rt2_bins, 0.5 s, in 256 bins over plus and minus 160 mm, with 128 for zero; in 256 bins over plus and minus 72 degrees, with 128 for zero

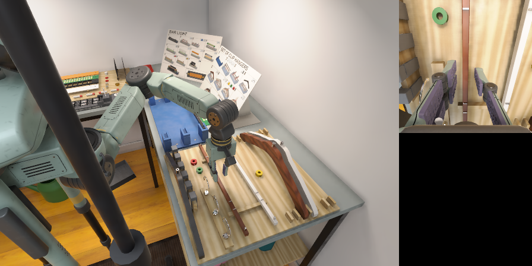R 617 -60 79, 0 0 -100, 100 -4 0, 30. Base. Camera 376 -520 681, 27 73 -63, 93 -37 -3

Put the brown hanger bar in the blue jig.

0 128 128 94 128 127 128 192 128 128 128
